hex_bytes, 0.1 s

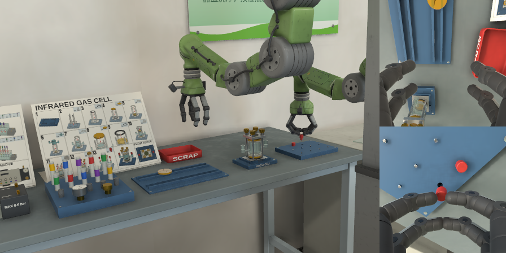R 437 412 1626, 3 99 12, -95 -1 32, 9, tips 18 -14 131, 18 11 131, -18 6 129, -18 -6 130. L 1 288 1421, 0 100 0, -45 0 89, 74, tips 19 45 146, 18 -45 147, -18 -45 146, -18 45 146. Base. Camera 467, -1 21 98, 100 5 0

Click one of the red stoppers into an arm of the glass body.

8CE8707528237FE89BFFF8008008008007F37F48007FF7F480080080080080080080080080069C800800800800800800800800800800800800800800800
